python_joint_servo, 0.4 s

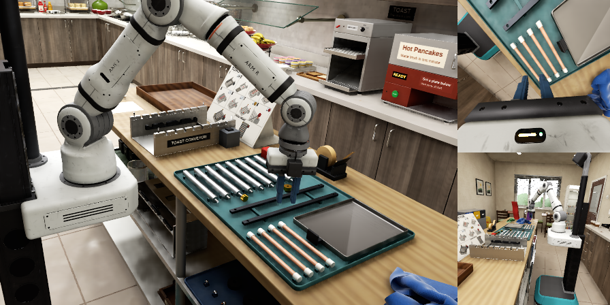R joints 50 33 95 0 53 -111, 422 -428 168, -1 1 -100, 87 -49 -1, 22. Torso joints 582. Base. Camera -152 -1054 635, 50 77 -39, 85 -52 6
arm.servo_j([0.868, 0.570, 1.663, -0.002, 0.917, -1.930])
arm.gripper.move(0.022)
torso.move(0.582)
base.move(0.000, 0.000, 0.000)

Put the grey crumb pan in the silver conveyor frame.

arm.servo_j([0.780, 0.793, 1.415, -0.002, 0.932, -2.271])
